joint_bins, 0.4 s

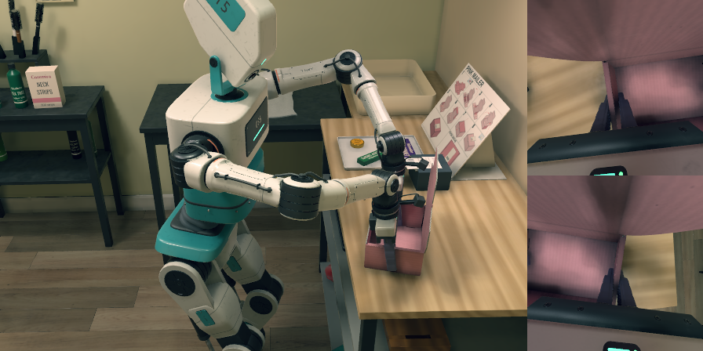R joints 95 22 -109 85 -93 68 -117, 543 -100 24, 17 0 -99, 2 -100 0, 9. L joints 105 20 -126 86 -81 57 -117, 542 117 21, 16 -1 -99, 2 -100 1, 16. Torso joints 341. Base. Camera 563 -1318 1031, -25 82 -52, 96 28 -3

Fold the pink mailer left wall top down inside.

128 129 128 129 128 128 129 8 131 129 130 130 130 131 127 16 128 128 128 128
